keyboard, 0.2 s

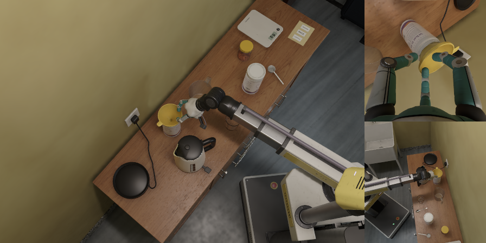R -28 1507 572, -57 82 2, -82 -57 7, 35, tips 0 -26 146, 22 13 146, -22 13 147. Camera 1721, -2 94 34, 100 2 0

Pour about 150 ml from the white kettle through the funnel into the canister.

> d13 r23 s2 e3 j8 z5 thumb 0 -3 0 index 4 2 0 middle -4 2 0
